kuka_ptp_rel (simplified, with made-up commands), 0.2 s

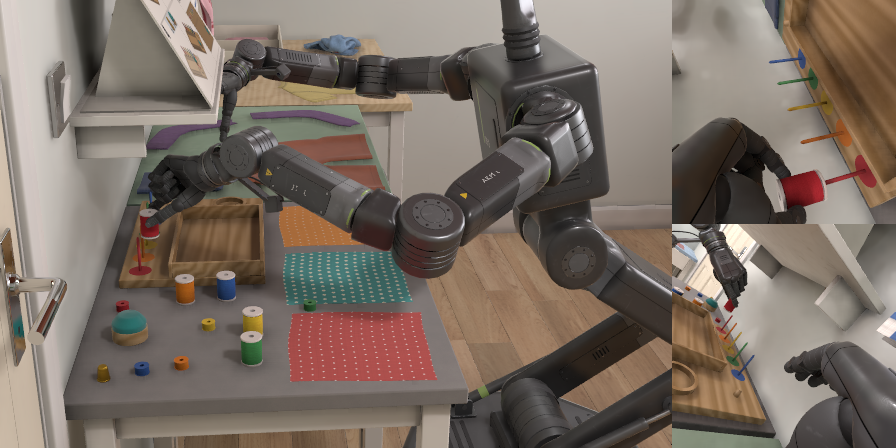R joints 80 54 -55 72 132 -57 -63, 641 -259 909, 27 50 -82, 39 72 57, 96, tips 15 -12 123, 21 106 124, 4 106 125, -13 107 122, -28 104 102. L joints 81 40 -55 83 70 -46 -64, 730 195 895, 79 14 -60, -17 99 0, 14, tips 15 -28 124, 16 -67 125, 6 -45 63, -10 -43 56, -22 -42 51. Torso joints 156. Base. Camera 580 1683 1478, -9 -92 -38, -99 10 0

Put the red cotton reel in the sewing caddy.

L: PTP_REL {A1 0.29, A2 -0.79, A3 -0.09, A4 -1.18, A5 0.11, A6 0.08, A7 -0.56}
L: GRIP(0.0)
